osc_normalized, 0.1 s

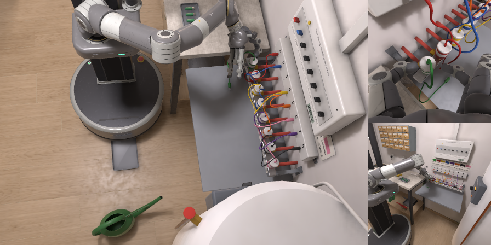R 226 677 153, 59 47 -66, 65 -76 4, 52, tips 0 -38 161, 30 120 161, 0 37 164, -30 123 159. Base. Camera 955 191 1597, -30 9 -95, 11 99 6

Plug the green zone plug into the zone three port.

[-0.063, -0.053, 0.067, 0.000, 0.000, 0.000, 0.30, 0.000, 0.006, 0.005, 0.000, 0.013, -0.016, 0.000, -0.010, 0.003, 0.000, 0.000, 0.000, 0.000, 0.000, 0.000]
